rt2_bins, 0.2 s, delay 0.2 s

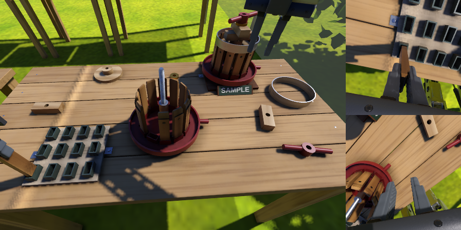R 459 -219 288, -1 0 -100, -49 -87 0, 25. L 317 366 137, 0 0 -100, 0 -100 0, 11. Base. Head -3 49. Camera 118 -5 466, 65 -4 -76, -6 -100 0

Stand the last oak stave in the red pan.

0 128 128 128 128 128 128 197 132 110 135 128 128 99 255 128 128 128 128 128
